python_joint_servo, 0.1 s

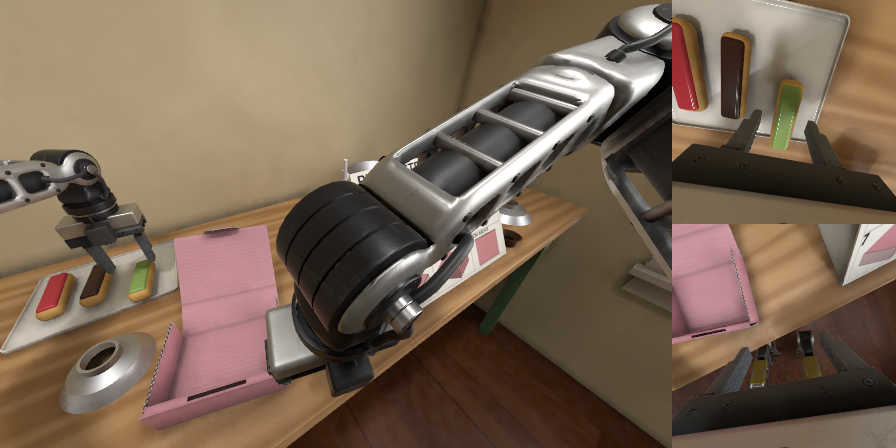R joints 118 20 -97 137 -82 78 -71, 262 -36 131, 22 3 -97, 12 -99 0, 95. L joints 97 41 -104 55 -80 85 -148, 571 353 70, 0 0 -100, 31 -95 0, 61. Torso joints 343. Base. Camera 127 -17 415, 81 -16 -56, -19 -98 0
right.servo_j([2.055, 0.351, -1.686, 2.391, -1.432, 1.354, -1.241])
right.gripper.move(0.095)
left.servo_j([1.692, 0.709, -1.822, 0.965, -1.396, 1.481, -2.587])
left.gripper.move(0.061)
torso.move(0.343)
base.move(0.000, 0.000, 0.000)

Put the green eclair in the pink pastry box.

left.servo_j([1.641, 0.727, -1.828, 1.018, -1.414, 1.418, -2.526])
left.gripper.move(0.057)
